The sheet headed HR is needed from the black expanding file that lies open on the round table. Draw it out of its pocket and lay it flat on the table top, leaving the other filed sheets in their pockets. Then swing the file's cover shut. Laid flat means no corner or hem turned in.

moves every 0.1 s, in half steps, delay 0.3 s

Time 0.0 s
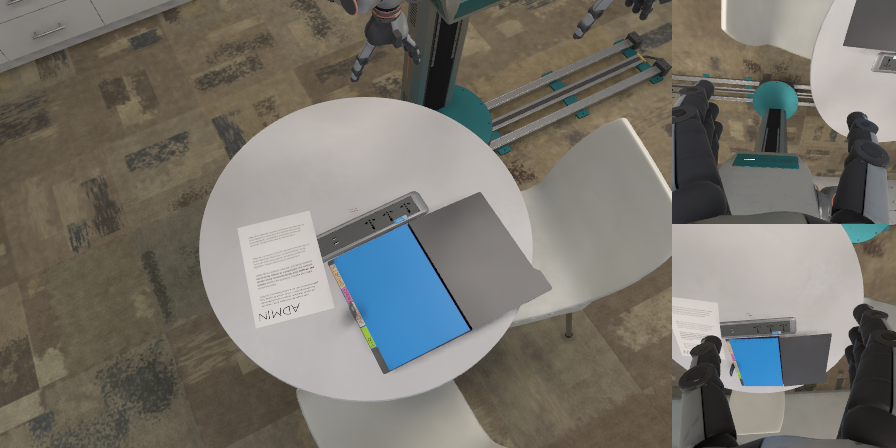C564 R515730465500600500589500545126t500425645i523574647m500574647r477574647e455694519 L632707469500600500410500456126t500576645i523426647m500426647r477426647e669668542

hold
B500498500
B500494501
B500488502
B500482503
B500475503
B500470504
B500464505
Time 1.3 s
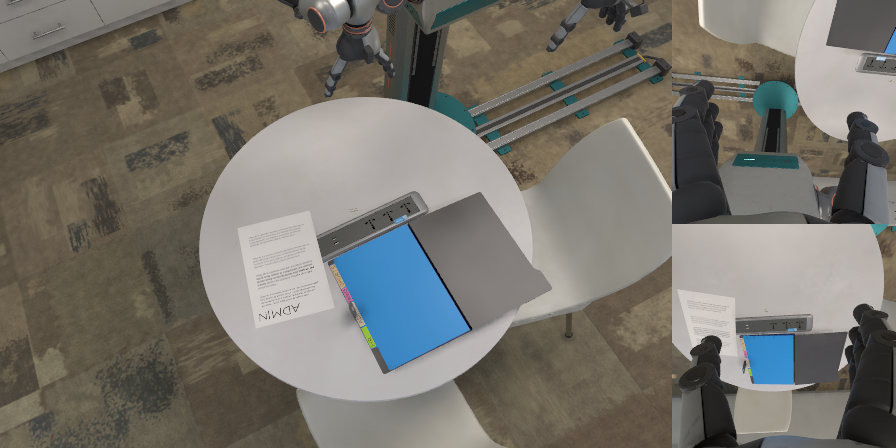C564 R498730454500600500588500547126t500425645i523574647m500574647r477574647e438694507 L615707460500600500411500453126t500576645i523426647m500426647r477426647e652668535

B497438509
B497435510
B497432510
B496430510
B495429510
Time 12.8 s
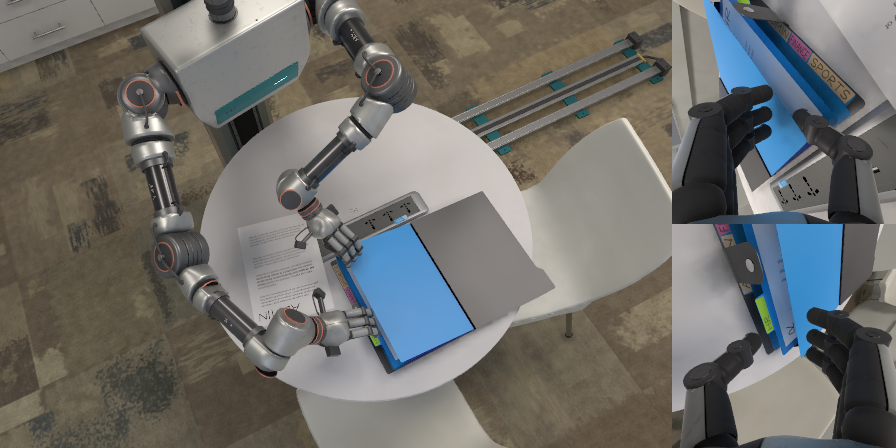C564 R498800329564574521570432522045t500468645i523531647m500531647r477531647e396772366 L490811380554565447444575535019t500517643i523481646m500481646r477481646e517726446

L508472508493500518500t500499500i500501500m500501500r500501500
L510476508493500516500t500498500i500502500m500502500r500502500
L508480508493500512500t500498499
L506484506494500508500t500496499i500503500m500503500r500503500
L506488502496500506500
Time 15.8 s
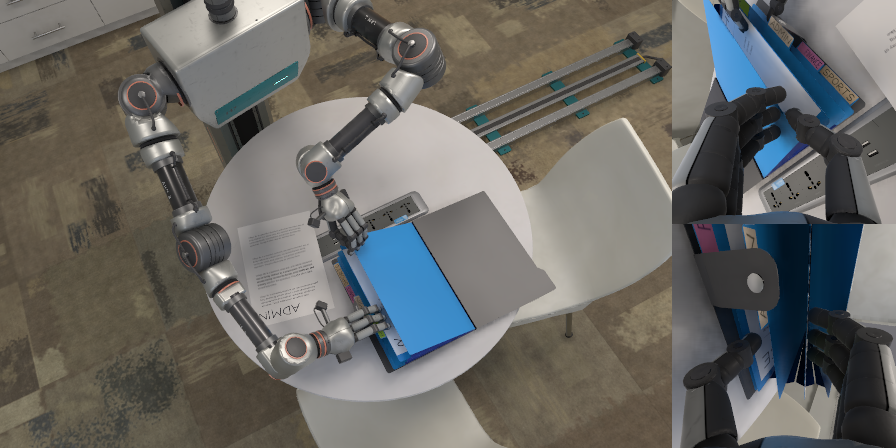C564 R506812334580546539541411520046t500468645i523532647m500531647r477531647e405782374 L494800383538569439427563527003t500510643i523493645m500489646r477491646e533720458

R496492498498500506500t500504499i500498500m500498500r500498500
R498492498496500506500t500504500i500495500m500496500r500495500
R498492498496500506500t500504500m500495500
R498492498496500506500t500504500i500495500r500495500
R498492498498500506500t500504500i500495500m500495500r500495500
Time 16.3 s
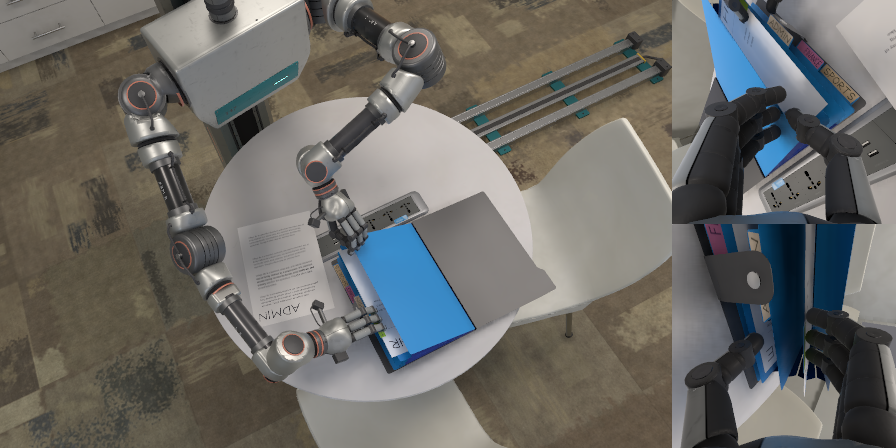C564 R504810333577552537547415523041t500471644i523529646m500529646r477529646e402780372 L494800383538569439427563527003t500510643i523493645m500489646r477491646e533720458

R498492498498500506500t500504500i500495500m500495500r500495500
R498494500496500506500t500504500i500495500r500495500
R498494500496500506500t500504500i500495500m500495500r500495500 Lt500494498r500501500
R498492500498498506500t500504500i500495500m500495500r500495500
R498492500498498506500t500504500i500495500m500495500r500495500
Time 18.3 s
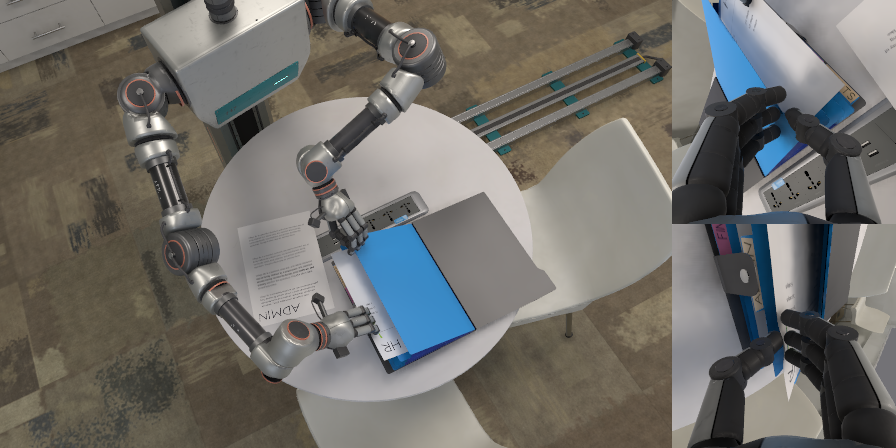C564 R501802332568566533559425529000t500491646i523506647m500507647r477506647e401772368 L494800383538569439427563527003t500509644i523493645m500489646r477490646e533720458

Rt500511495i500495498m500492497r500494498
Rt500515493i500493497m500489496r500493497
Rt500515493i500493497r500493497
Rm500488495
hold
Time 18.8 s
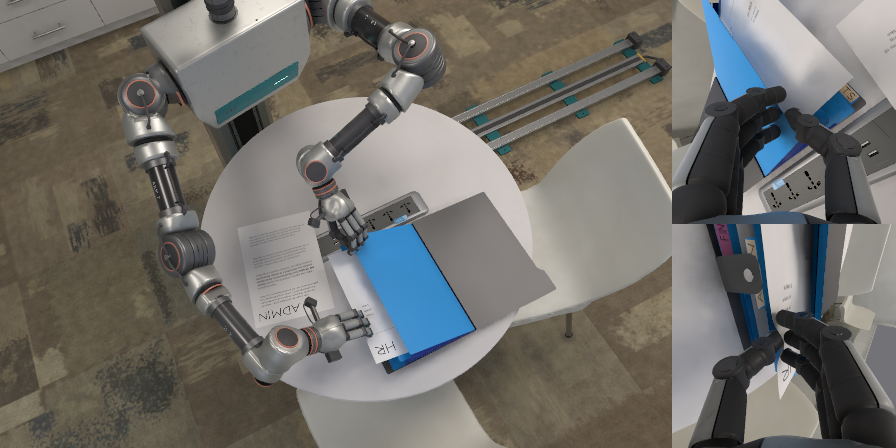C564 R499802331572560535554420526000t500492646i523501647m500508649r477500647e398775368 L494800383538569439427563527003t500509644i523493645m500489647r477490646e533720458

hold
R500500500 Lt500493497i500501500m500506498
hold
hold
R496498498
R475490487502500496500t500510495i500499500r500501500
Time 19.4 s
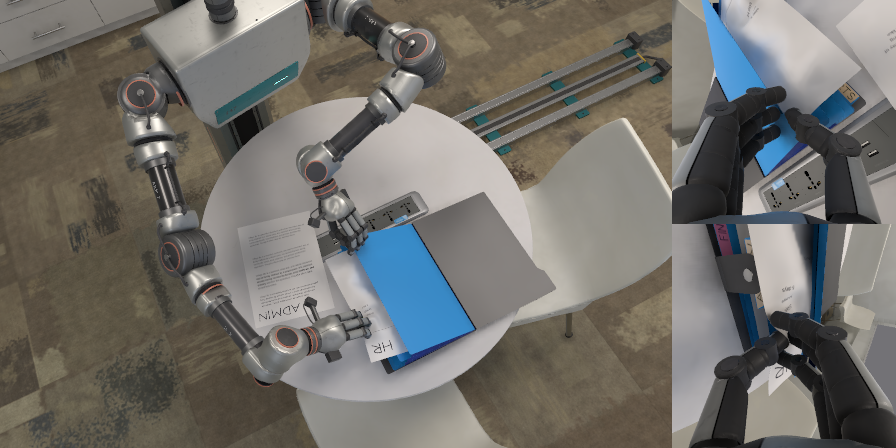C564 R499801331572560535554420526000t500495645i523497645m500511650r477495644e398775368 L494800383538569439427563527003t500509644i523493645m500489647r477490646e533720458

R453482474504500492500m500486495 Lt500494498r500501500
R434476467504502492500t500509496i500501500 Lt500495498
R424472464504504492500t500508496m500487495 Li500499500
R420468464502504494500
R420466464500506494500e447502491 Lr500501500
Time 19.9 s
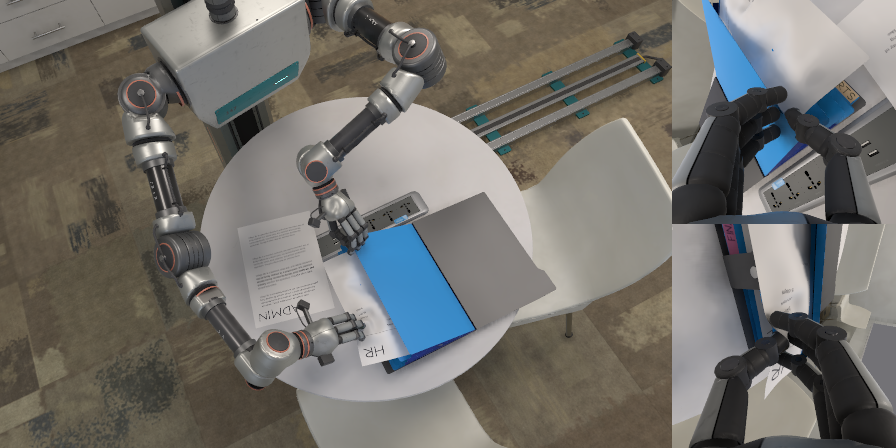C564 R494799328574558535552418525000t500495645i523496645m500511650r477496644e394775367 L494800383538569439427563527003t500509644i523494645m500488647r477490646e533720458

R422462464502506492500
R424458464502506490500t500507497 L498502500t500496498m500504498
R432450467502508490500 L496508498504500496500t500499500m500501500r500501500
R443446475503508488500 L492516496506500490500t500501500m500499500r500499500
R459454486508506490500 L490526494507500486500t500501500i500499500
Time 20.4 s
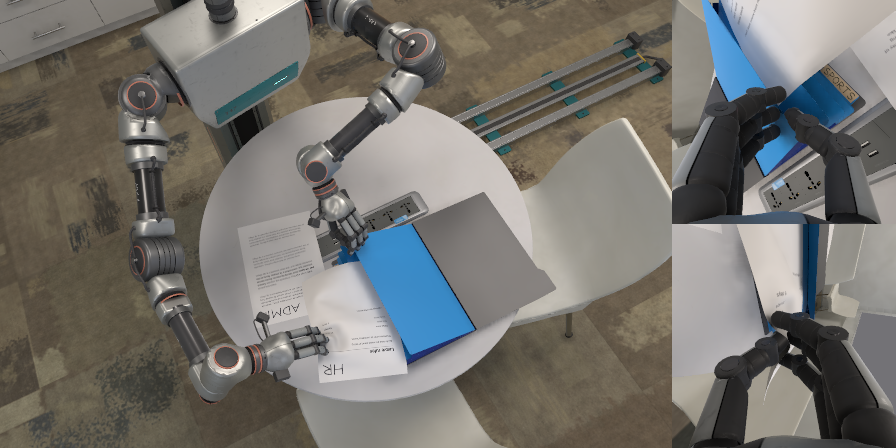C564 R473790318579552532547415522000t500496645i523497645m500510650r477497645e379776365 L494800383538569439427563527003t500509644i523493645m500488647r477490647e533720458

R476464493512504493500 L488534493509500482500t500500499i500499500
R484468497514504495500 L488538491511500477500t500500499r500499500
R484468499514504497500 L488542491511500477500t500502500i500497500m500497500r500497500
R484470501514504497500 L490542492511500477500t500507501i500493501m500493500r500494500
R484470503514502495500 L492540494511500477500t500506501i500496501m500496500r500497500
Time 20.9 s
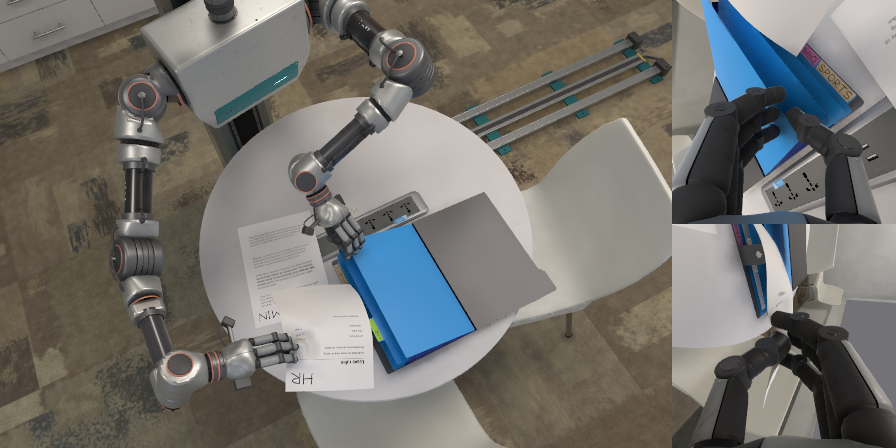C564 R459777312585543530541410514000t500496645i523497645m500510650r477497645e369774364 L492805381545568443434569530006t500511644i523492645m500487647r477489647e526722452

R486472505514502495500 L494534494509500480500t500508501i500492501m500495500r500494500
R486474505512504495500 L496526498507500486500m500498500
R488478507512504495500 L484514509504500492500
R488478509514504495500 L471504521i500497500
R491482510514504495500 L463498528
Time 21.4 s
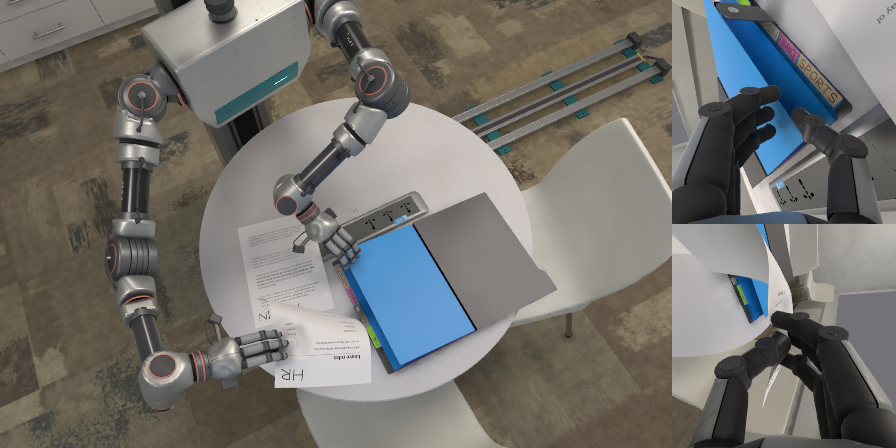C564 R455769313588536532538407501000t500496645i523497645m500509650r477497645e367773364 L490816379559563449450578538017t500517645i523487646m500482647r477485647e512730444

R491488512514504495500r500501501 L462492532
R491490520512500497500 L472472531
R489490529508496500500 L483450529
R490488537504494502500 L495432522
R492490540504492502500 L507418518500500502500t500501500i500499500m500499500r500499500
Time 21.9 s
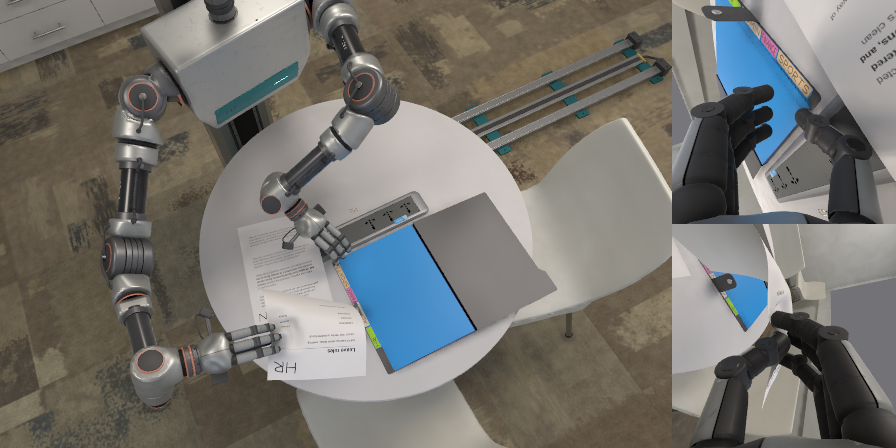C564 R452764315590529532534407488000t500496645i523497645m500509650r477497645e363775365 L482817385561561450453579539022t500520645i523481646m500481647r477481647e507730442

R494492540504492502500e490514508 L523418519492498510500
R496494540504494502500 L541426522483496517500
R500496542504494502500 L561436529479496521500t500501500r500499500
R500496542504494502500 L574444536479496521500t500501500i500499500m500499500r500499500
R502496542504494500500 L580454540481496519500
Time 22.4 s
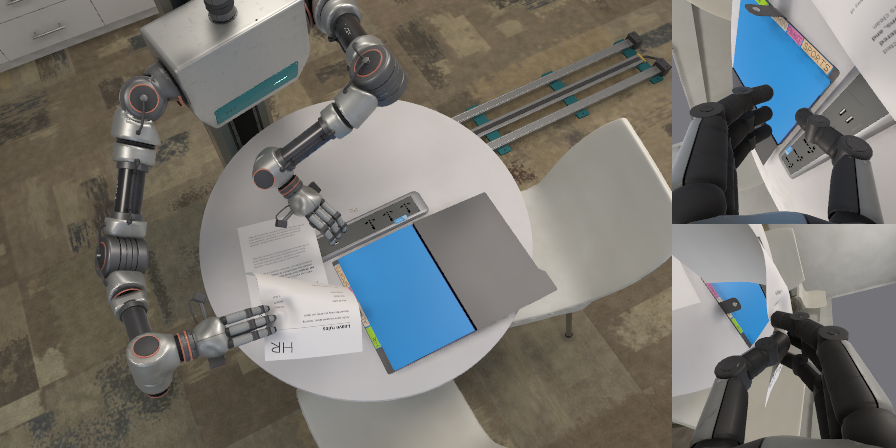C564 R449761325588528538536408485000t500496645i523497645m500509650r477498646e358778367 L482798391559562449450578537023t500521645i523480646m500480647r477481647e513717446

R502498542502494500500 L584464540483496517500t500501500i500499500m500499500r500499500
R502498542502496502500 L586472542485498517500i500499500
R504498542504496502500 L586478542487498515500t500501500i500499500m500499500r500499500
R506498542 L586484544487498513500
R506500542502496500500 L588488544489498513500t500501500i500499500m500499500r500499500
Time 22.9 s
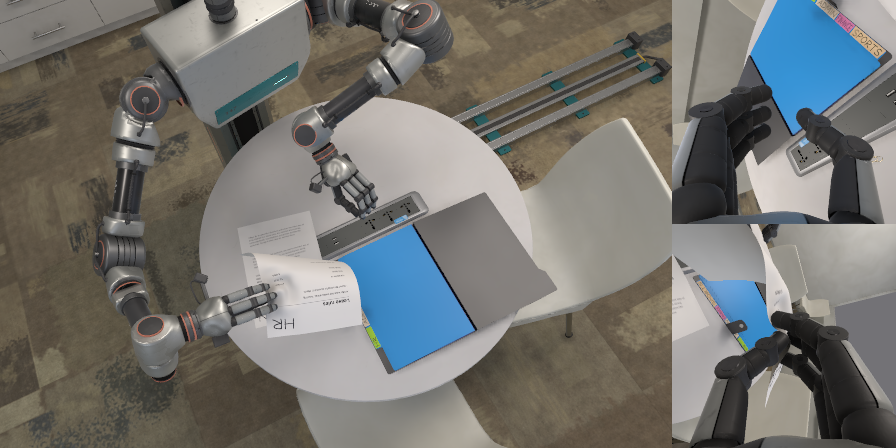C564 R449760336586528543537409484000t500496645i523497645m500509650r477498646e354782370 L502784401549562439435573521025t500522645i523479647m500479647r477479647e538706467

R506500542502494500500 L588492542489498513500
R506500540 L582496538489498511500
R503500524502498500500 L549498526494498506500
L514500509498498502500
R498502498 L500500498
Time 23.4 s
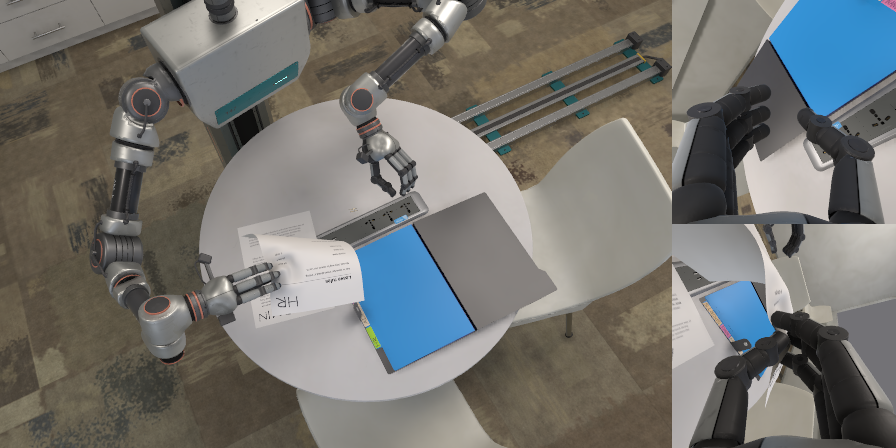C564 R451760348584528547539409484000t500496645i523497645m500509650r477498646e351785372 L525780412542560432425565511027t500523645i523478647m500478647r477478647e559708499

hold
hold
hold
L502500500
R502500500
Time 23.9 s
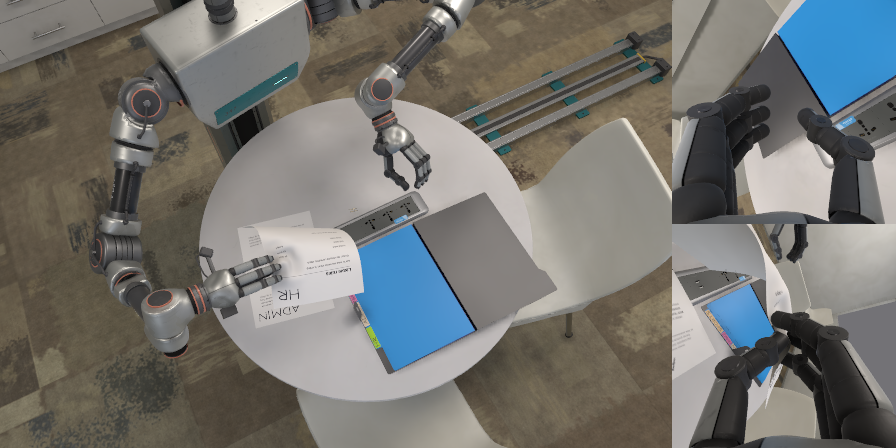C564 R451760351584527548539409483000t500496645i523497645m500509650r477498646e350786373 L531779415541559430423564508027t500523645i523478647m500478647r477478647e563710508

hold
hold
L500500502
hold
hold
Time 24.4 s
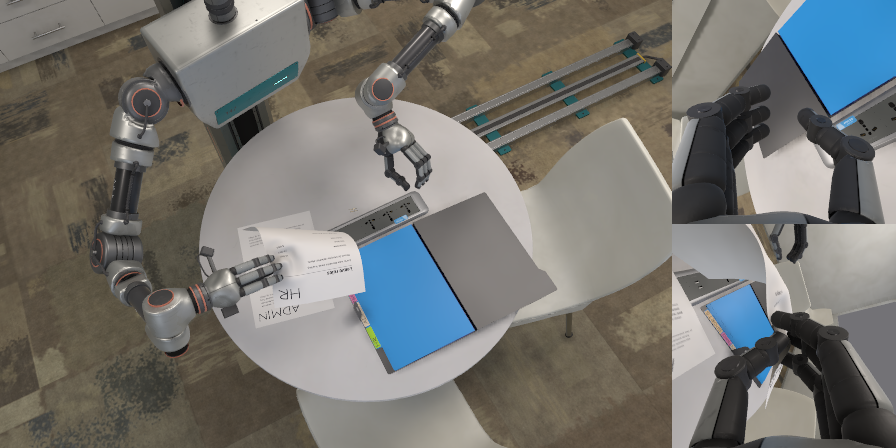C564 R451760351584527548539409483000t500496645i523497645m500509650r477498646e350786373 L532779416541559430423564508027t500523645i523478647m500478647r477478647e563710508

hold
R496500532500492502500e498508506 L514500505494496508500
R493502566500486502500e493514512 L527500511489492517500
R494502582498484502500e489516515 L533500514487490519500
R494504584498482500500 L533500514489488519500
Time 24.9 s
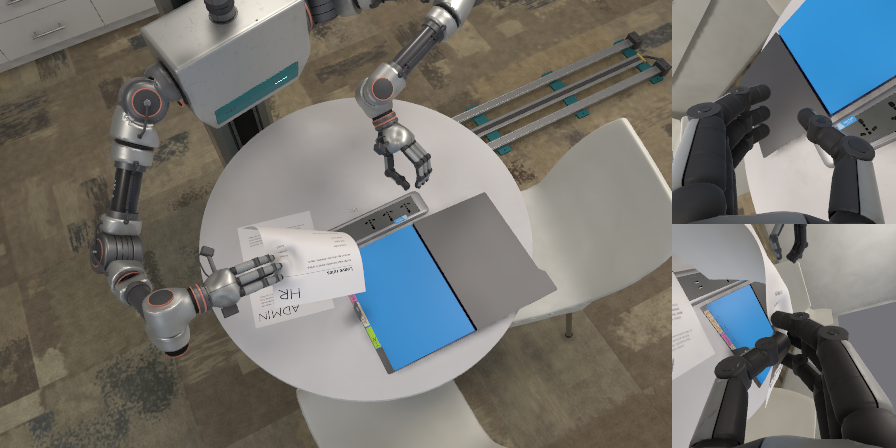C564 R451759351584527548539409483000t500496645i523497645m500509650r477498646e350786373 L532779416541559430423564508027t500523645i523478647m500478647r477478647e563710508

R494506584500480500500 L531500513489488521500
R494510584500480502500 L531500511487490521500t500501500
R494510588500480502500 L533502512487490519500
R497512592500480500500 L533502514487488519500
R497514592500478500500e509522514 L533500512487488519500
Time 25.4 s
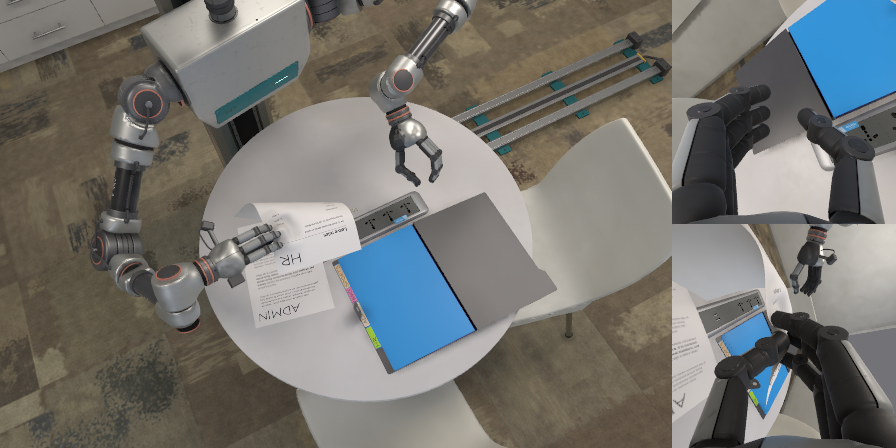C564 R450761372575529559542410490000t500496645i523497645m500509650r477498646e348790377 L540779419538558428413550494027t500523645i523478647m500478647r477478647e567715521

R497516594500478502500e515524513 L533500512487490519500
R497518596498476502500e517522511 L533502512489490519500
R497522596498476502500e519520511 L533502514489488519500
R495526594498476504500e517520513 L533502514487488519500
R490530591498478504500e517522515 L533502512487490519500i500499500m500499500r500499500
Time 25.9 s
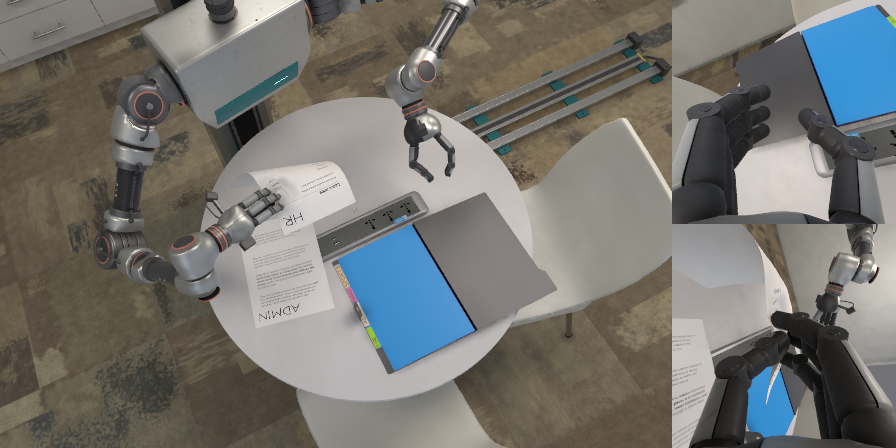C564 R448764398563530572544410499000t500496645i523497645m500509650r477498646e348795380 L549780422535556425407532480028t500524645i523478647m500478647r477478647e568722535

R490534587498478502500 L535502512487490519500
R492538584498478502500 L535500514487490519500
R496538580498480504500 L535500514487488519500
R500542576496480504500m500489495 L533502514487488521500
R507546570496478502500 L533502514489490521500
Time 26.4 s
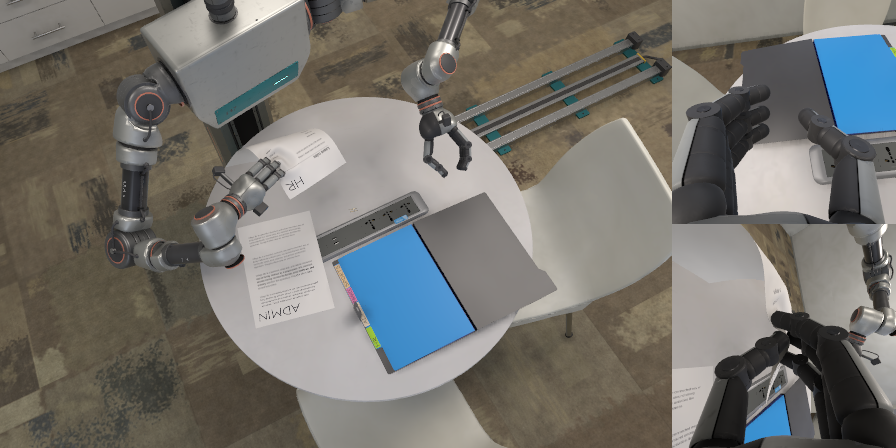C564 R446772424545533583546412511000t500496645i523497645m500510650r477498646e352801384 L558780426534553422406512467029t500524645i523478647m500478647r477478647e568727546

R519548561496476502500 L535502514489490519500e493508526
R536548544494482502500e561524515 L537504514487488519500e493506526
R552546530492490500500 L537504514487488519500
R563540517490496498500 L535502514487490519500
R569536511488500497500 L535502512487490519500
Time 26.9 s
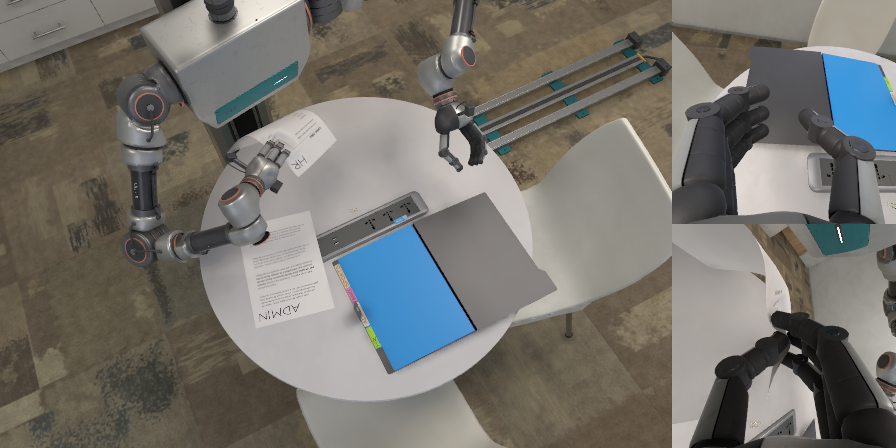C564 R447784444527537589545413522000t500496645i523497645m500510650r477498646e361807389 L567780430532550420410490457029t500524645i523477647m500477647r477477647e566731555

R570536507488502495500 L535504514489490521500
R570536503488504495500 L535502514491492520500
R568538501486504493500 L537502514491492520500
R568540499482502493500 L537504514489492523500
R568540495482502493500 L535506514489492523500
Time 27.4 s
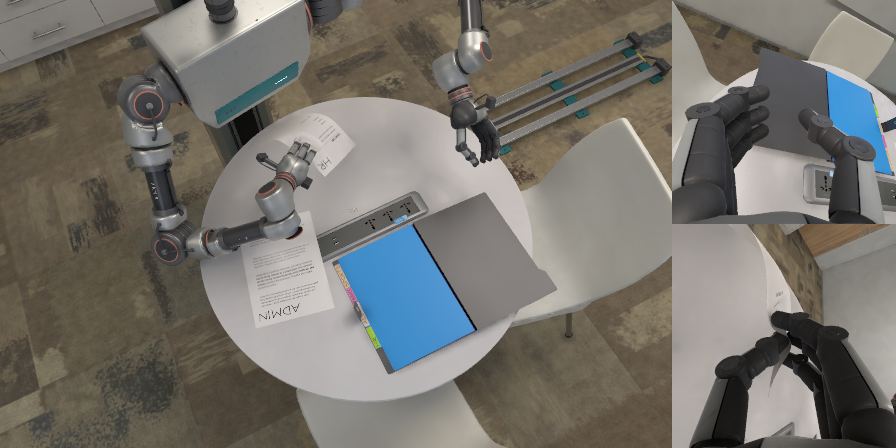C564 R464795449523544587542415532000t500496645i523497645m500510650r477498646e378810391 L577781433532547418419468451029t500524645i523477647m500477647r477477647e564733562

R566538493482502491500 L537508514491492522500
R564538493482502491500 L537508514491492520500
R562538491482502491500r500499499e541494510 L535508514489492521500
R560534491484504493500 L535510516489492523500
R556532493486504495500 L537510514489492523500
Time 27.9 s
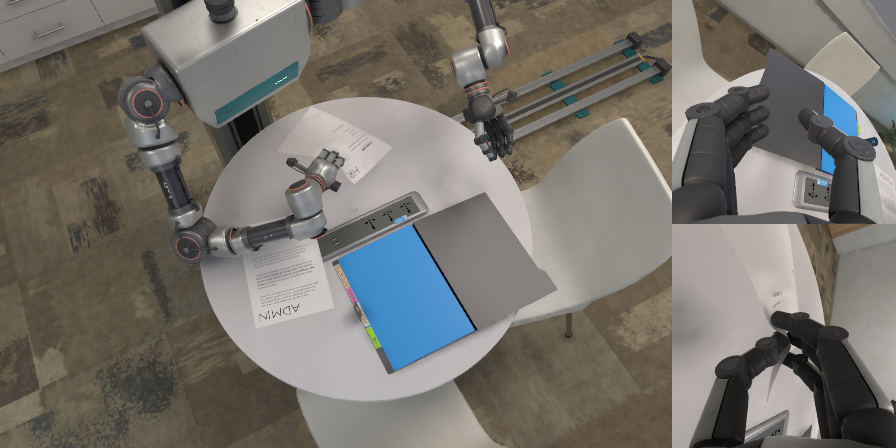C564 R483806449528555579537418544000t500496645i523497645m500510650r477498646e392808392 L587782437528546416432448449029t500524645i523477647m500477647r477477647e562735566

R550530494486504495500 L539510514489492523500
R546528492488504495500 L539510514489492521500
R540524492490504496500 L539510516489492521500
R532520494492502496500t500506497 L539512516489492521500
R518510497t500503498i500503501m500491496r500502500 L539512516489490521500
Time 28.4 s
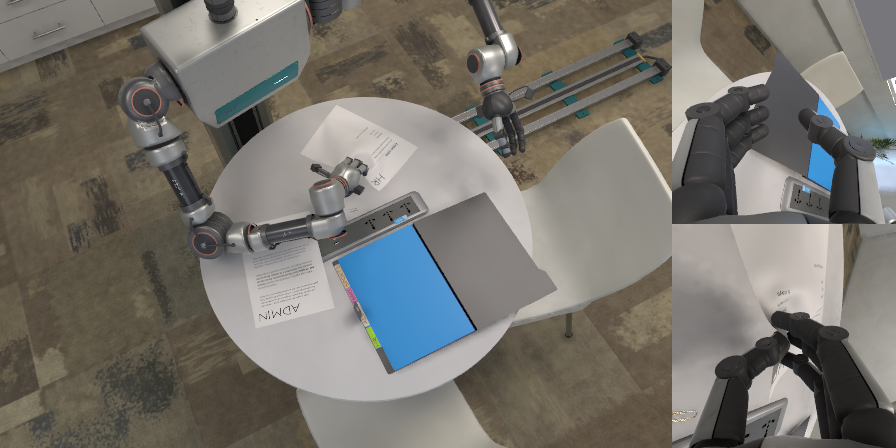C564 R499816446533564570533423555000t500496645i523498645m500510650r477498645e402806394 L596785441525544414448431450029t500524645i523477647m500477647r477477647e561739569

R506500500498502500500t500500499i500505502m500492497r500504501 L537512514489490523500
R500496500t500492500i500512501m500500497r500512501 L537512512489492523500
R500494498t500497500i500506501m500495497r500506501 L537514514489492521500
R500494496t500492501i500509501m500501497r500509501 L539514516489490521500
R496496494t500495500i500503500m500500498r500503500 L539514514489490523500
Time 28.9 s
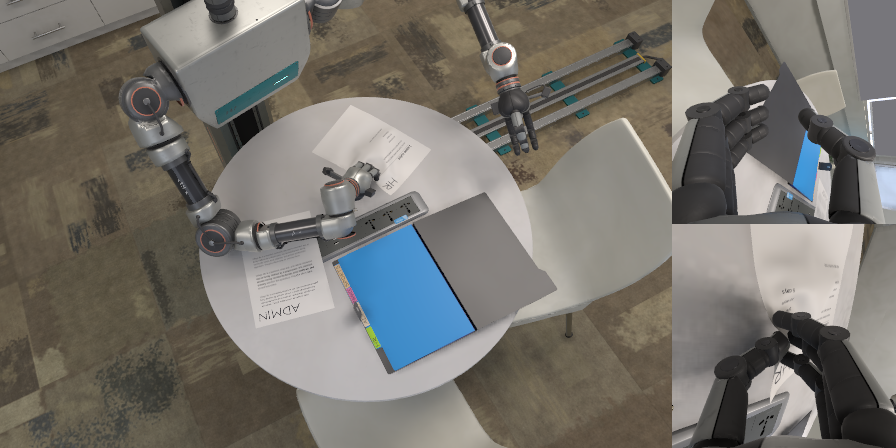C564 R506820445535567566532426559000t500495645i523500646m500510649r477500645e406805395 L607788445524541412468418454029t500524645i523477647m500477647r477477647e560747571

R491498486t500489500i500508500m500507498r500508500 L539516514491490522500
R487498477t500497500i500502500m500502500r500502500 L539516514491492522500
R482498467t500494500i500507500m500507501r500507500 L539514514491492520500
R480496461t500498500i500504500m500504501r500504500 L539516514489492521500
R478484457t500494500i500508500m500507501r500508500 L539516516489492523500
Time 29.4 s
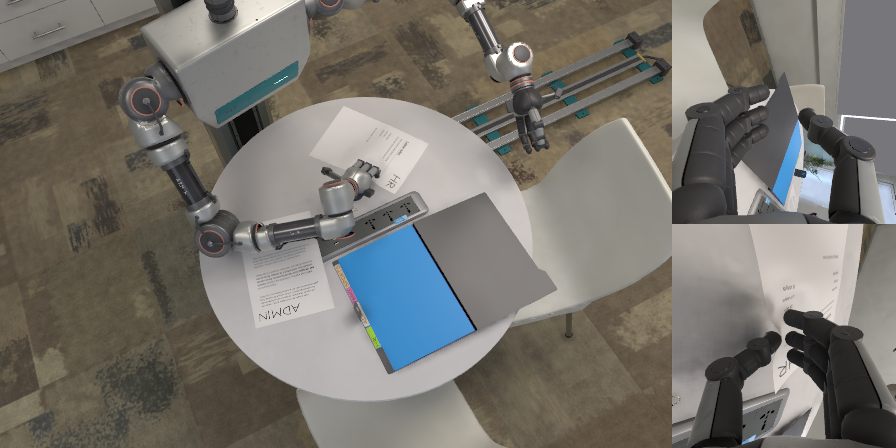C564 R505819443535567565532426559005t500487645i523510646m500510645r477510646e406805394 L618792450523537410490409460029t500524645i523477647m500477647r477477647e559752571

R476470455t500498500i500503500m500503500r500503500 L539516514491492520500e505506486
R474454455500502500500t500495500i500505500m500505500r500505500 L524510509495494512500e504500492
R472444453500506500500t500498500i500502500m500503500r500502500
R471440447500514500500t500496500i500504500m500504500r500504500
R469442445500522500500
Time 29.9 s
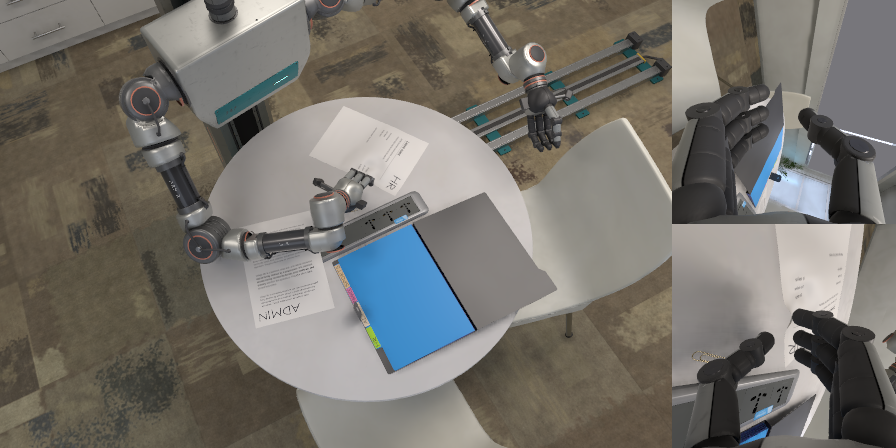C564 R499815433536567565532426559019t500481645i523518647m500518647r477518646e400803388 L629796454522533408511406469029t500524645i523477647m500477647r477477647e560756567

R467444444500524500500t500497500i500503500m500503500r500503500
R467446444500524500500
R467448444502524500500t500498500i500502500m500502500r500502500e457484480
R469454449502524500500
R482474469500514500500
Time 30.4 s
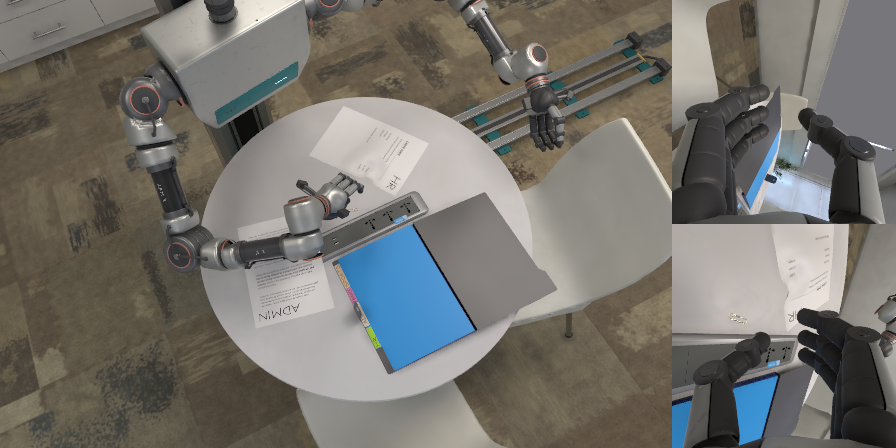C564 R491800418545567559541426554028t500477645i523522647m500522646r477522646e390797380 L630797454522532408513406470029t500524645i523477647m500477647r477477647e560756567

R495492488 L500500500
R500500500
hold
hold
hold
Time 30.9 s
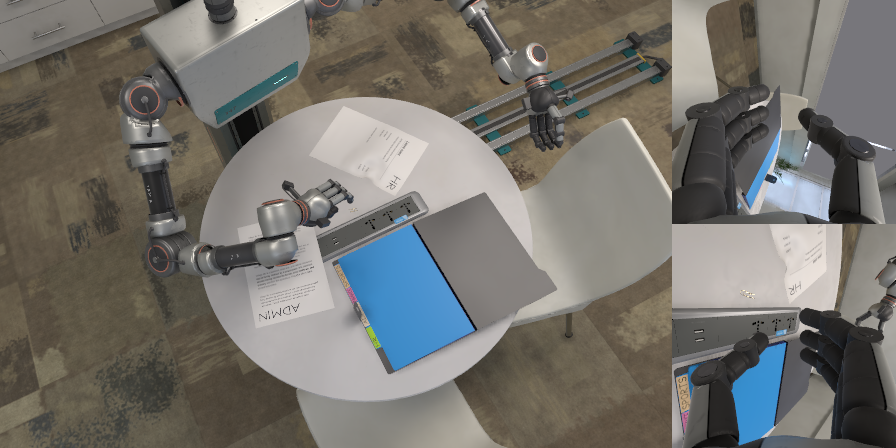C564 R485790408554567551548426546031t500475645i523524647m500524647r477524647e382793376 L630797454522532408513406470029t500524645i523477647m500477647r477477647e560756567

L498500498
R500502498
hold
hold
hold
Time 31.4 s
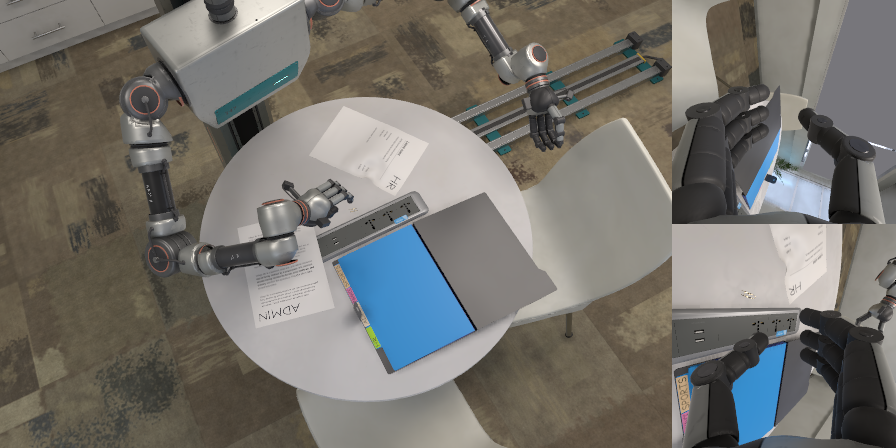C564 R485790408554567551548426546031t500475645i523524647m500524647r477524647e382794376 L629797454522532408513406470029t500524645i523477647m500477647r477477647e560756567

B500503497
B502510487
B505521473
B506532459
B506541447
B506549438
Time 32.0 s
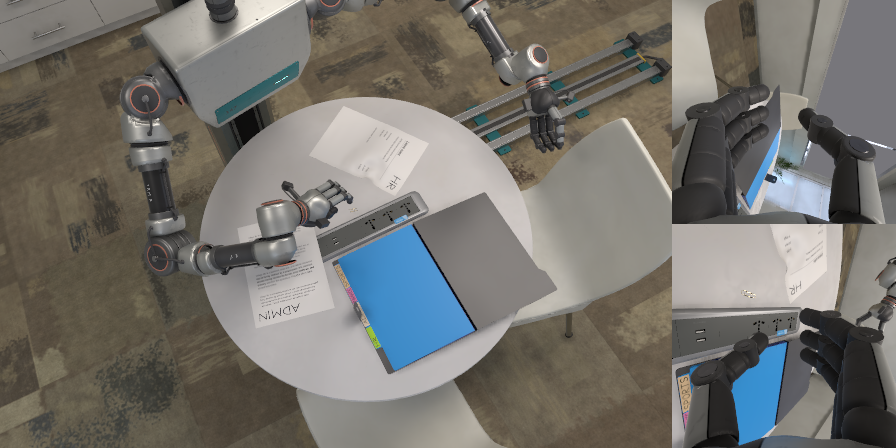C564 R485790407555567550549426546031t500475645i523524647m500524647r477524647e381794377 L630796451521532408513406470029t500524645i523477647m500477647r477477647e563756565

B504555431
B502558427
B499558427
R500500500 B495556430
B493551436
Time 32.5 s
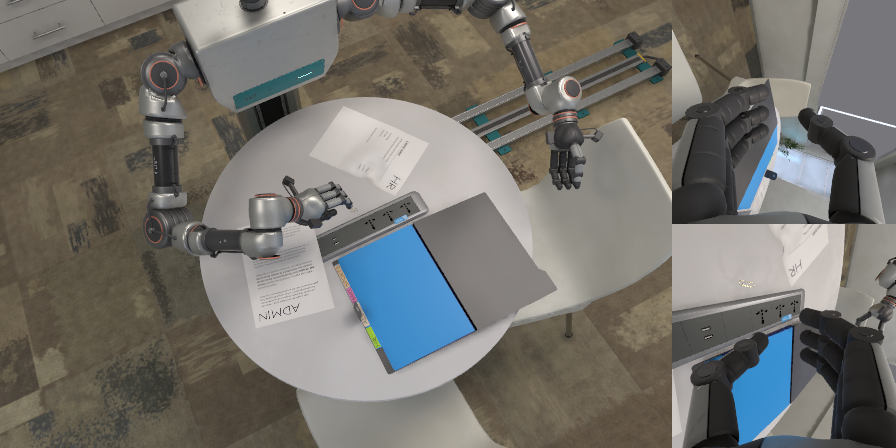C564 R484791405564567538557426534031t500475645i523524647m500524647r477524647e377794397 L635797419502532405506406468029t500524645i523477647m500477647r477477647e593756544

B492543444
B492534454
B493524467
B495514481
hold
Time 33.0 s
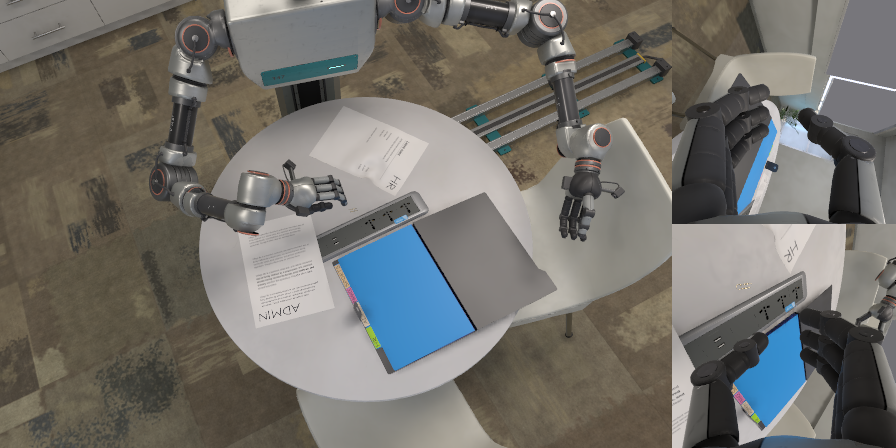C564 R482790410571567521564426519031t500475645i523524647m500524647r477524647e375794429 L631797385477532408498406467029t500524645i523477647m500477647r477477647e622756517

hold
hold
hold
hold
R476494495500508500500t500499500 L502532500
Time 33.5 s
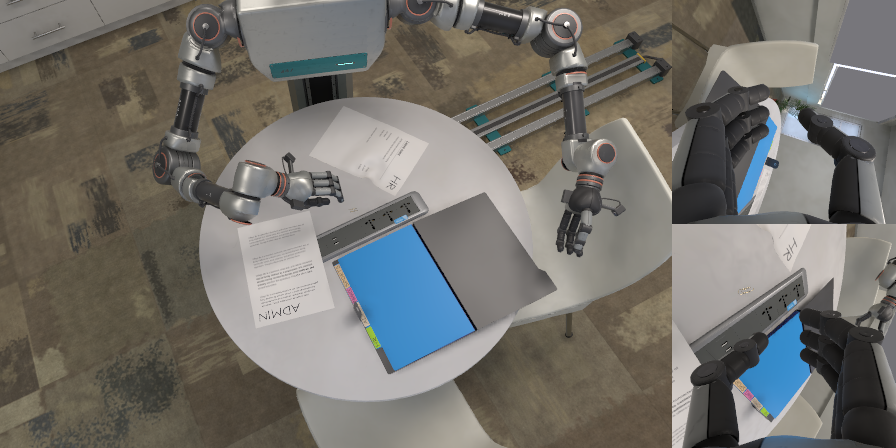C564 R480791412573567516565426515031t500475645i523524647m500524647r477524647e376794438 L628797377472532410496406467029t500524645i523477647m500477647r477477647e627756510

R449488488500514502500i500501500m500501500r500501500 L502564498
R439486487500518502500 L500576496
R441486487500518500500t500499500 L500578496
R441486487500518500500 L498580498
R441488487500516502500i500501500m500501500r500501500 L496578496
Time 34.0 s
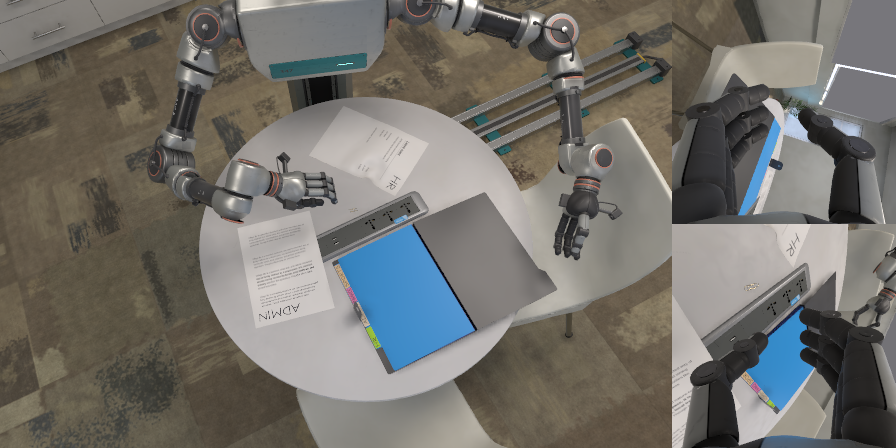C564 R475789411573567512566426511032t500474645i523524647m500524647r477524647e371793440 L628803377471532410496406467029t500524645i523477647m500477647r477477647e626760508

R441488487500516502500 L484564491502500498500
R441486487502518502500t500499500 L473544483
R441486487502518502500 L469522477500500500500
R441486487500518500500i500501500m500501500r500501500 L471506471
R441486487500516500500 L476500469
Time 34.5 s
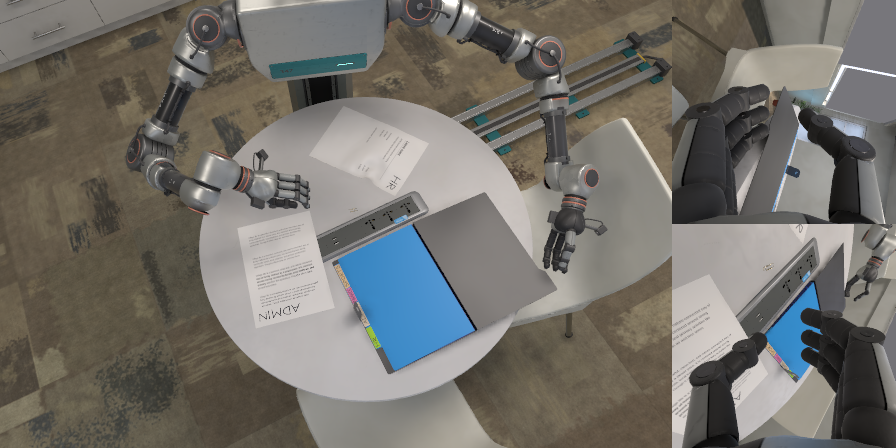C564 R459786407573568500568427500034t500474645i523525647m500525647r477525647e357789447 L626824375471533410495406467029t500524645i523477647m500477647r477477647e621773503

R441486487500516502500t500499500 L479496473500500498500t500499500i500501500m500501500r500501500
R441488487500518502500e463484530 L483480483500504492500
R441488487500518502500t500499500i500501500m500501500r500501500 L486462493499510486500t500498500i500503500m500502500r500503500
R441486487500518502500 L486444497499512480500t500496499i500502500e522450499
R443486487500518502500t500499500 L484434495501514476500t500494498i500503499m500503499r500503499
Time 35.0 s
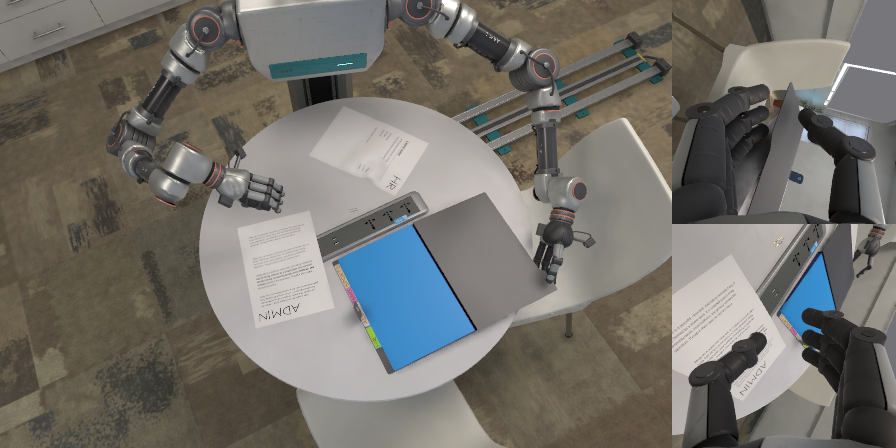C564 R442782403572569488568427488036t500473645i523526647m500526647r477526647e344784454 L619826368471533410495406467029t500524645i523477647m500477647r477477647e618777498

R443486487500516502500 L478426495507516472500t500493498m500503499
R441486487500516502500t500499500i500501500m500501500r500501500 L474422493511514469500t500496499m500502499
R441486487500518500500 L470424493512510467500t500497499m500502499
R441486489500518500500t500499500 L464426494514510467500i500501500r500501500e509410478
R441488489500518502500 L462428494516510467500t500497499i500503500m500503500r500502500e503416472
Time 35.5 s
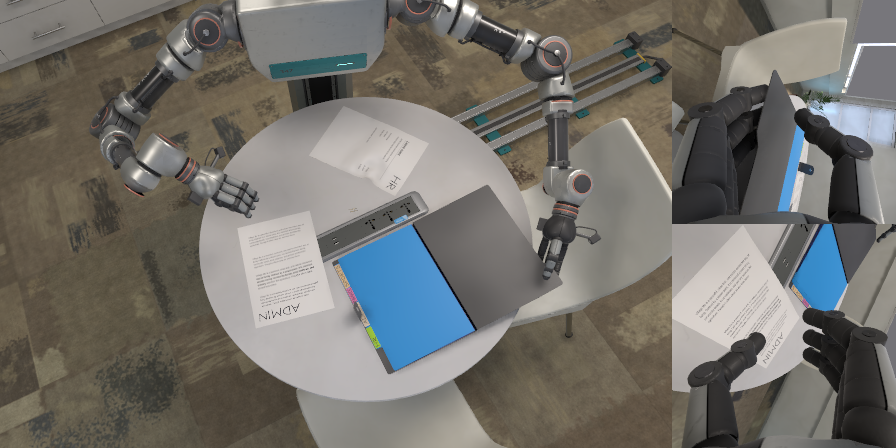C564 R426778399568570477566429477037t500472645i523527647m500527647r477527647e334778463 L614811366468540414472409468021t500519644i523480646m500480646r477481646e623763497

R445488487500516502500 L458432494518510467500e496418468
R468492492500510502500 L450434494520508467500r500502500
L442436497520508465500t500505502i500500501m500499501r500499501
L434442501518506465500t500505502
R500500498 L424444506518506465500
